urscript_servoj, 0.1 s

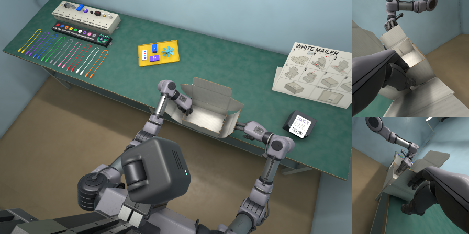R joints 25 23 94 83 -88 -56, 553 -216 113, 14 44 -89, 25 85 46, 52, tips 15 13 124, 24 80 125, 5 80 125, -11 40 66, -27 38 59. L joints 44 -2 61 50 -107 -75, 577 107 45, -14 -20 -97, 4 98 -20, 0, tips 15 -37 124, 21 -51 126, 5 -51 127, -12 -42 58, -28 -40 51. Torso joints 470. Base. Camera 170 -109 1109, 31 23 -92, 39 -92 -10
servoj([0.4437, 0.4067, 1.6398, 1.4451, -1.5307, -0.9815]) # right
rq_move(116) # right
set_thumb([0.015, 0.013, 0.124]) # right
set_index([0.024, 0.080, 0.125]) # right
set_middle([0.005, 0.080, 0.125]) # right
set_ring([-0.011, 0.040, 0.066]) # right
set_little([-0.027, 0.038, 0.059]) # right
servoj([0.7739, -0.0300, 1.0588, 0.8728, -1.8609, -1.3042]) # left
rq_move(255) # left
set_thumb([0.015, -0.037, 0.124]) # left
set_index([0.021, -0.051, 0.126]) # left
set_middle([0.005, -0.051, 0.127]) # left
set_ring([-0.012, -0.042, 0.058]) # left
set_little([-0.028, -0.040, 0.051]) # left
set_torso([0.470])
set_base([0.000, 0.000, 0.0000])

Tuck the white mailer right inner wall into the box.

servoj([0.4613, 0.3356, 1.6336, 1.4467, -1.5510, -0.9872]) # right
set_index([0.024, 0.081, 0.125]) # right
servoj([0.7874, -0.0272, 0.9990, 0.8772, -1.8567, -1.3039]) # left
set_thumb([0.016, -0.044, 0.122]) # left
set_index([0.021, -0.046, 0.124]) # left
set_middle([0.005, -0.044, 0.123]) # left
set_little([-0.027, -0.039, 0.053]) # left
set_base([0.000, 0.000, 0.0001])
